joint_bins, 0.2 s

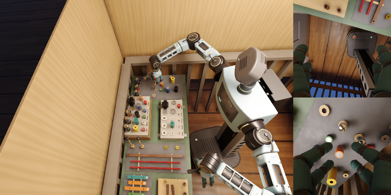R joints 55 82 -70 92 -95 75 -103, 424 -474 940, 0 2 -100, 40 -92 -2, 31, tips 19 -24 131, 19 23 131, -19 23 131, -19 -24 131. L joints 103 85 -88 133 -79 100 -41, 340 299 1120, 0 0 -100, 0 -100 0, 112, tips 19 66 131, 19 -66 131, -19 -66 131, -19 66 131. Torso joints 782. Base. Camera 537 432 2176, 0 -53 -85, -97 19 -12

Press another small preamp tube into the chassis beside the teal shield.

124 121 128 101 131 122 107 70 128 128 128 128 128 128 128 128 128 128 128 128 128 128 128 128 128 128 128 255 128 128 128 128 128 128 128 128 128 128 128 128 128 128 128 128
